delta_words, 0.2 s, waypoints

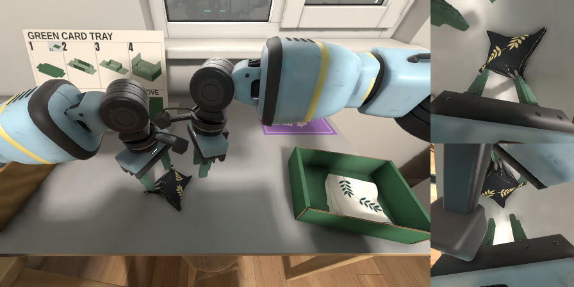R -37 327 241, -18 98 -7, -38 0 92, 32. L -147 360 237, 1 100 0, -46 0 -89, 58. Base. Head 0 46. Camera 1153, 0 71 70, 100 0 0

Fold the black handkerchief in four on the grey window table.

R left 8 down 9 away 2 ccw 1 L left 1 down 16 away 1 tipnear 1 tipleft 1 open 1 B500500500
